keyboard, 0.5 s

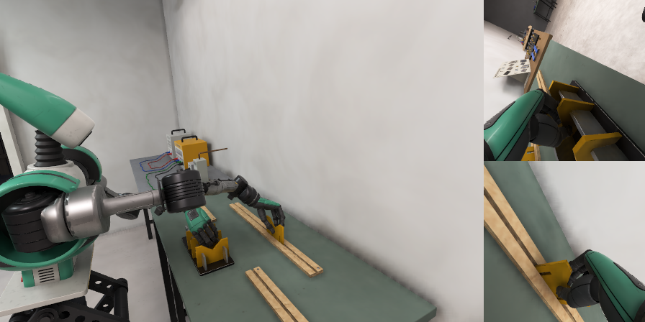R 83 504 902, 24 91 -33, 83 -1 56, 1, tips 15 39 124, 21 56 125, 4 55 125, -12 53 122, -28 53 109. L -161 504 832, 38 92 11, -30 1 95, 1, tips 15 -39 124, 20 -55 125, 4 -54 125, -13 -52 122, -27 -51 109. Base. Camera 548, -2 25 97, 100 8 0

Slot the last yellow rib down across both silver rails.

R> a1 r9 x1 thumb 0 2 -1 index 0 -2 0 middle 0 -1 0 ring 0 -2 -1 L> d1 x1 index 0 1 0 ring 1 2 0
